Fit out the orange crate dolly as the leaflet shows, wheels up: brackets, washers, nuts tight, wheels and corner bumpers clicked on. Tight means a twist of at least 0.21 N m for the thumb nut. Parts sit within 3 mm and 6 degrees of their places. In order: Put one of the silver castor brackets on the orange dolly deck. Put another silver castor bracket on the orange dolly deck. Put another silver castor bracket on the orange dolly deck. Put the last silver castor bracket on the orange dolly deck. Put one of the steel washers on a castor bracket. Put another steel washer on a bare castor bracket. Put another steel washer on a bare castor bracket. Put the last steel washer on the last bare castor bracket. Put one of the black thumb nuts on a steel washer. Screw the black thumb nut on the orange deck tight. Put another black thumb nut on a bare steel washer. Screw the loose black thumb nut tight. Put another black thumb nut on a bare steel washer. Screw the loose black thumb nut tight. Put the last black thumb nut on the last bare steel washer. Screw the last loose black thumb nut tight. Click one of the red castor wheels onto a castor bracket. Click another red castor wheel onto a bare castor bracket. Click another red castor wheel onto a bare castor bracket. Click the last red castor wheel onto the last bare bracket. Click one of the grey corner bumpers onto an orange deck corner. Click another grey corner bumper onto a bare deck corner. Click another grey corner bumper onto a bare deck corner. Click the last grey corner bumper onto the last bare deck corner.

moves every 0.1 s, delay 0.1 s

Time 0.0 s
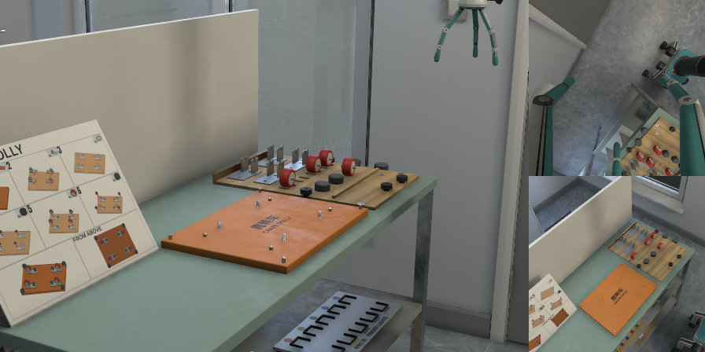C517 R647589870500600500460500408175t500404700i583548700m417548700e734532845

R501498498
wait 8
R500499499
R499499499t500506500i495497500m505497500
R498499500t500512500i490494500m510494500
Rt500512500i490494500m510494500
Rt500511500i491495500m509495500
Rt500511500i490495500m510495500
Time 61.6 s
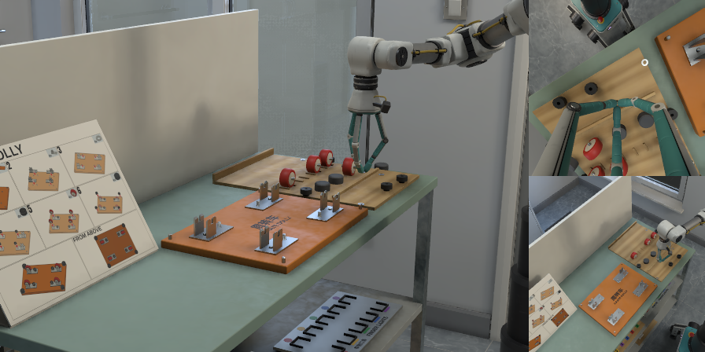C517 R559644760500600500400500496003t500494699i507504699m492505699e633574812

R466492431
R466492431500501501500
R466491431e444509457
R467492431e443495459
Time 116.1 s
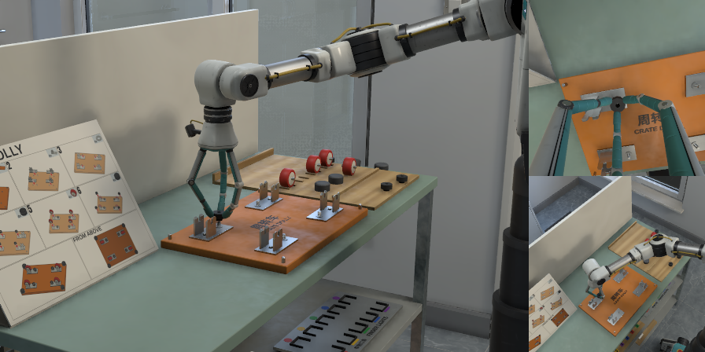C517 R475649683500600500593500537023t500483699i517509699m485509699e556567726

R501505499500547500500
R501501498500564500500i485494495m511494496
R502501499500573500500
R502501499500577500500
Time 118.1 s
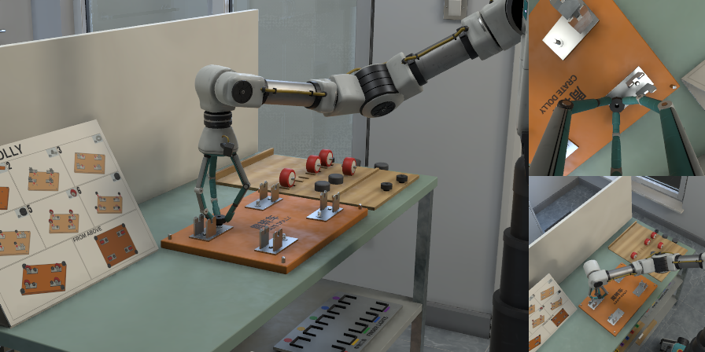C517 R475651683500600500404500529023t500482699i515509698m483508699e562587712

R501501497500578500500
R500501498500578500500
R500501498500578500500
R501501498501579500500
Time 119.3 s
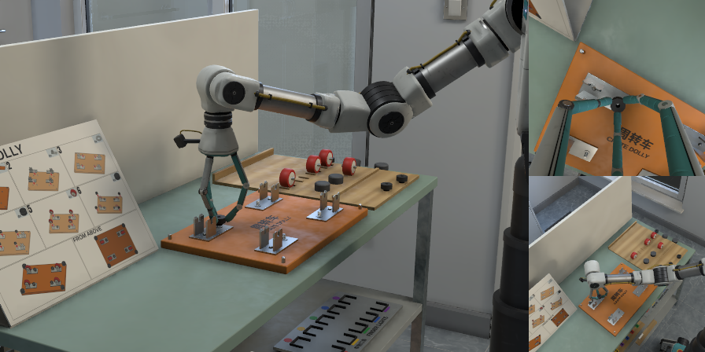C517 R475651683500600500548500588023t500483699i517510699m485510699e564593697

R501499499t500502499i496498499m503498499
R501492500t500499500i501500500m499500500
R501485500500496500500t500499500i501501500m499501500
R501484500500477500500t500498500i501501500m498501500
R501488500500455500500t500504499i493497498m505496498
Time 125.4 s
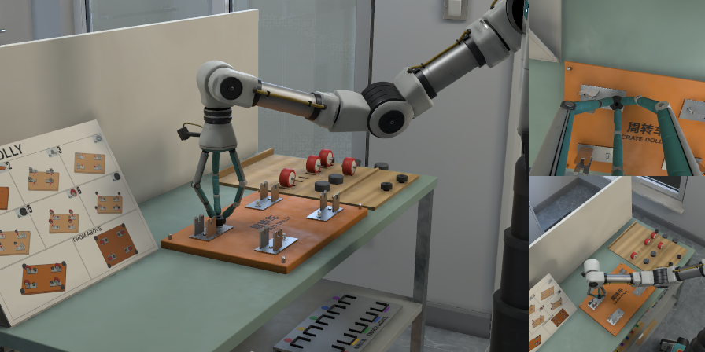C517 R475649683500600500577500564016t500486700i513508700m488509699e564593694

Rm495497503
Rm494497503
hold
hold
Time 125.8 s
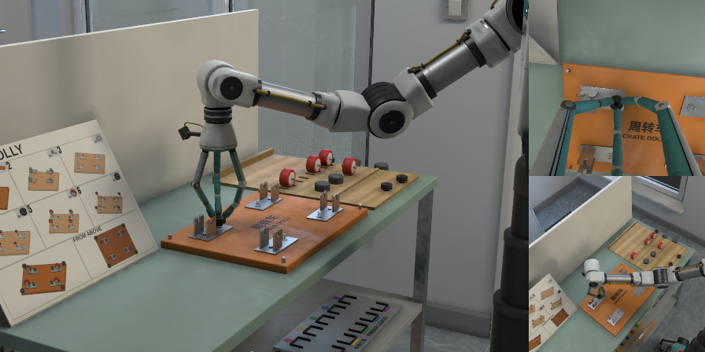C517 R475648683500600500579500562016t500486700i513508700m489508699e564593694

R501500497m493497502
R501495497500497500500
R501495497500476500500
R501495498500453500500
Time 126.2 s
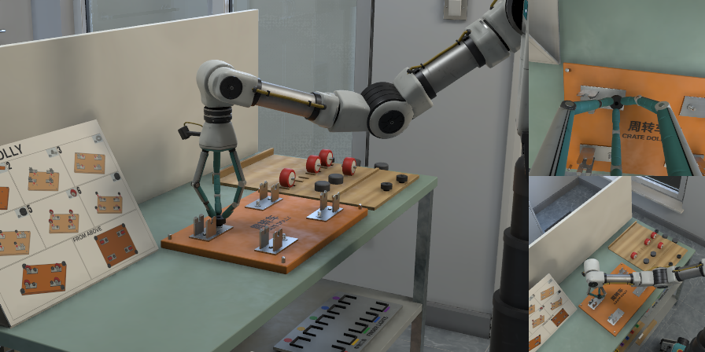C517 R475648683500600500577500564018t500486700i513508700m484505701e564593694

R502496499500434500500m503502499e498494524
R501498500500425500500m505502499e497492528
R501498500499422500500m504502499
R501499500499421500500
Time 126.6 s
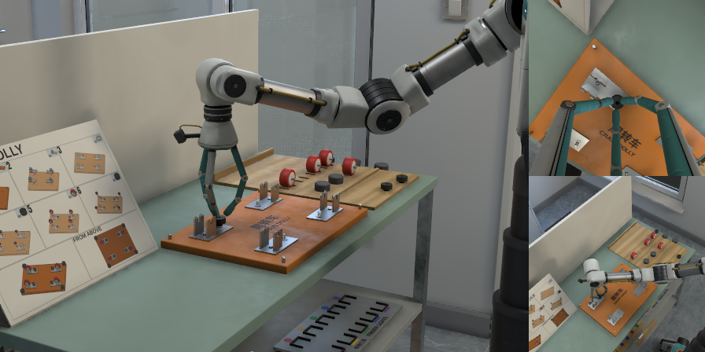C517 R475647683500600500519500598017t500486700i513508700m486507700e564592700

R502499499499421500500
R501498499500420500500e495485524
R501499499500420500500
R501499500500420500500
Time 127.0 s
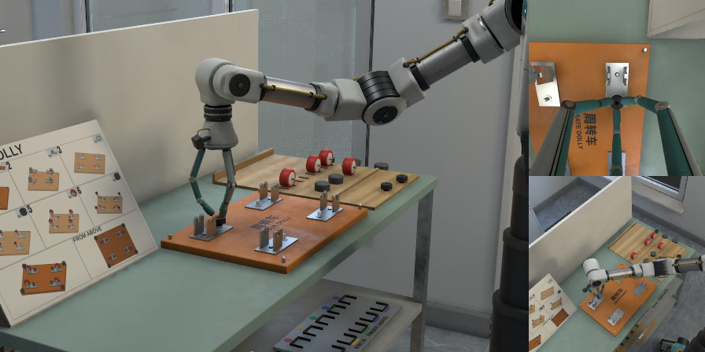C517 R475647683500600500437500577017t500486700i513508700m487507700e563589708

R501499499499421500500
R501499499500421500500
R501499499500421500500
R501499499500420499500e494481515
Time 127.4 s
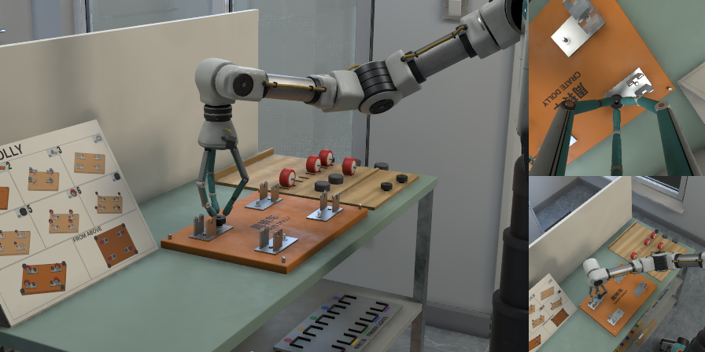C517 R475647683500600500400500501017t500486700i513508700m487507700e561585714

R501498499500420499500
R501498499500420499500
R501499499500420500500
R501499499500420500500
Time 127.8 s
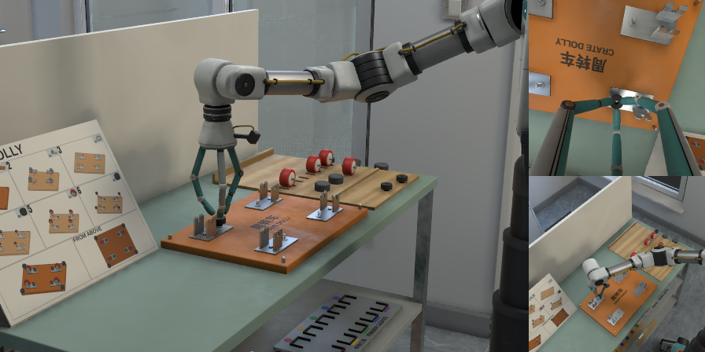C517 R475647683500600500435501424017t500486699i513508700m487507700e559579719

R501499498500420500500
R501498499500420500500
R501499499500420500500e496483509
R501498499500420500500
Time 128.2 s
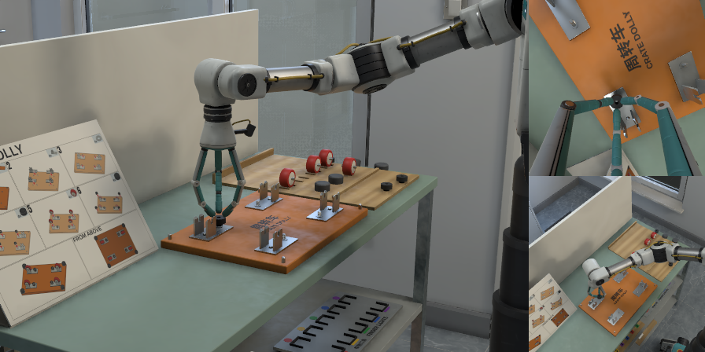C517 R475647683500600500518500402017t500486699i513508700m487507700e558575722

R501499499500420500500
R501498499500421500500
R501499499500421500500
R501499499500424500500
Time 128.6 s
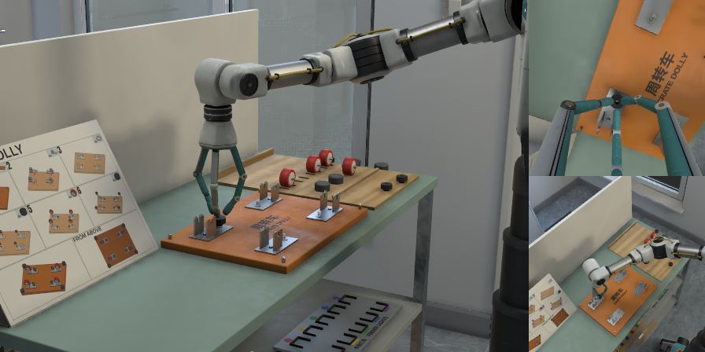C517 R475647683500600500592500460017t500486699i513508700m487507700e557569725

R501505499500444500500
R501509498500472500500
R501508499500511500500
R501506498500544500500e501507495
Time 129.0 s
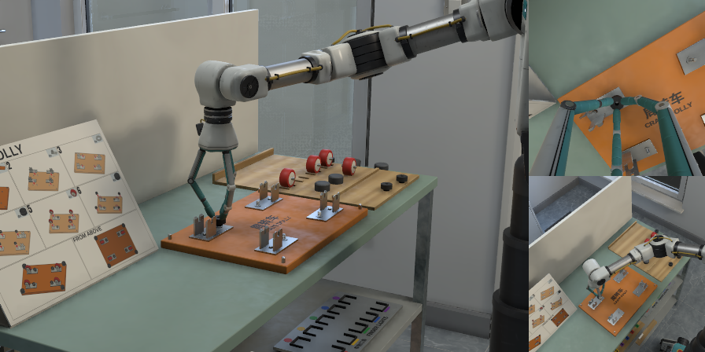C517 R475649683500600500600500504017t500486700i513508699m487507700e557568726

R501505498500566500500
R501505498500576500500m500499500
R501505498500580500500i499501501
R501505499500582500500i498501501m500498499
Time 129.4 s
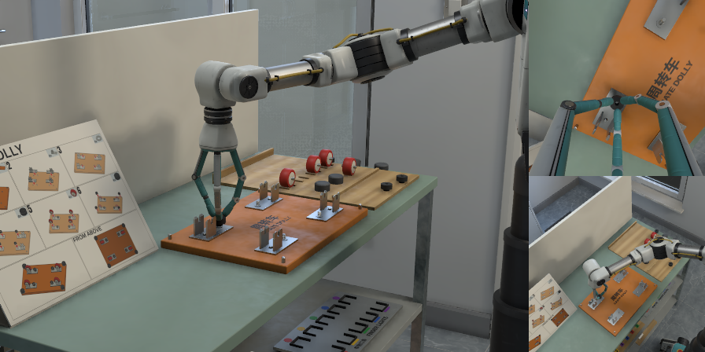C517 R475649683500600500581500442017t500486700i514506699m488508700e557570724

R501505499500582500500
R501505499500582500500i498502502
R501505499500582500500m501498500e504515491
R501505499500582500500i498503502e504515491
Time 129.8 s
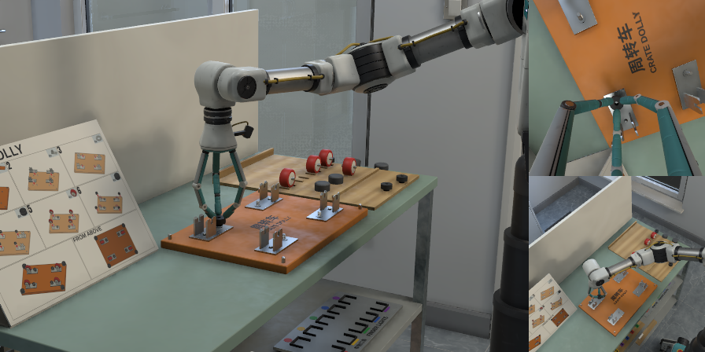C517 R475649683500600500507500400016t500486699i513505699m487507699e558575722

R500505499500582500500i498504502e505516491
R501505500501582500500e505517489
R501505500501583500500i498505502
R501505500501583500500m502499500
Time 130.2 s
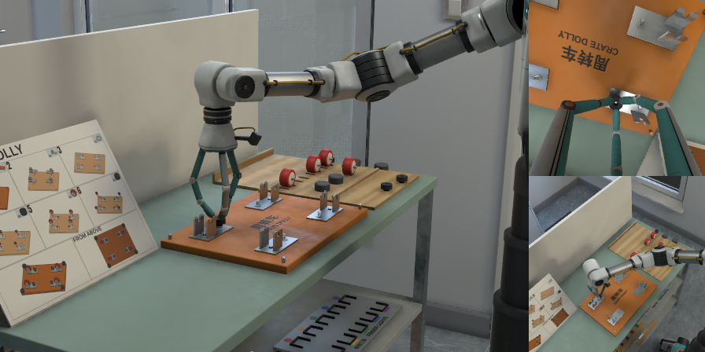C517 R475649683500600499427500432016t500485700i512505699m486507700e559579719

R501506500501583500500i499506502
R502506500501582500500m503500499
R502506500501582499500m504500499
R502506500500582499500i500507502e505515482
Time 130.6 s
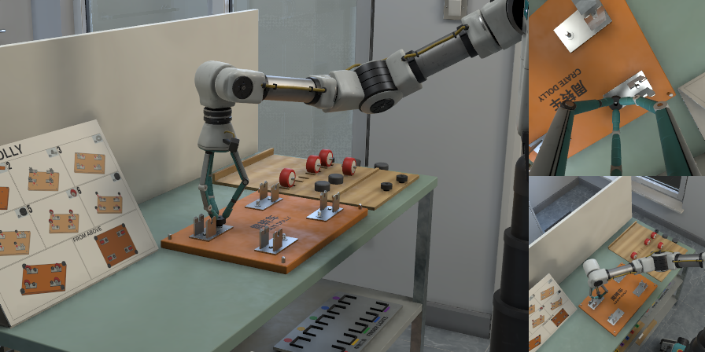C517 R475649683500600499401500514016t500485700i511506699m485507700e561584714

R502506500500582499500m505499499e505514481
R502506500500582499500e505514480
R502506500501582499500i501506502m506499499e505513477
R503506500501583499500m506498498e504512476
